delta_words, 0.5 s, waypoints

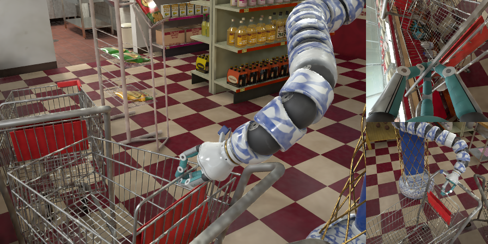R -13 482 745, -69 61 38, 48 79 -40, 0, tips 0 -5 146, 6 3 147, -4 4 148. Camera 1402, -1 42 91, 100 2 0

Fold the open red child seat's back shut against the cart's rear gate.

R right 6 down 2 near 5 tipaway 0 open 39t500524483i468482470m533480469
